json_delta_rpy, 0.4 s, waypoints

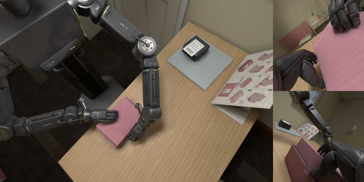R 389 -11 886, 24 50 -83, 67 53 52, 54, tips 10 7 104, 18 74 105, 3 74 105, -10 73 102, -23 74 92. L 533 16 833, -11 -8 -99, -15 99 -6, 60, tips 14 -3 104, 18 -76 105, 3 -75 106, -11 -76 102, -22 -75 92. Base. Camera 651 18 1669, -31 18 -93, 67 74 -8

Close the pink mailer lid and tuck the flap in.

{"right": {"position": {"x": -5.8, "y": -1.1, "z": -7.0}, "rotation": {"roll": -9.5, "pitch": 5.2, "yaw": -2.2}, "grip": 0.66, "thumb": {"thumb_x": 1.5, "thumb_y": -1.0, "thumb_z": 0.0}, "index": {"index_x": 0.0, "index_y": -2.7, "index_z": 1.0}, "middle": {"middle_x": -0.1, "middle_y": -1.9, "middle_z": 0.0}, "ring": {"ring_x": 0.0, "ring_y": -0.2, "ring_z": 0.0}, "little": {"little_x": 0.1, "little_y": 0.0, "little_z": 0.0}}, "left": {"position": {"x": -0.5, "y": -0.2, "z": 0.2}, "rotation": {"roll": 0.5, "pitch": 0.0, "yaw": 1.0}, "grip": 0.74, "thumb": {"thumb_x": 2.8, "thumb_y": -1.0, "thumb_z": 0.5}, "index": {"index_x": -0.6, "index_y": 0.9, "index_z": 0.1}, "middle": {"middle_x": 0.0, "middle_y": -0.1, "middle_z": 0.0}, "ring": {"ring_x": 0.1, "ring_y": 0.8, "ring_z": -0.1}, "little": {"little_x": -0.6, "little_y": -2.5, "little_z": -1.1}}, "base": {"forward": -0.4, "left": 0.4, "turn_left": 0.0}}
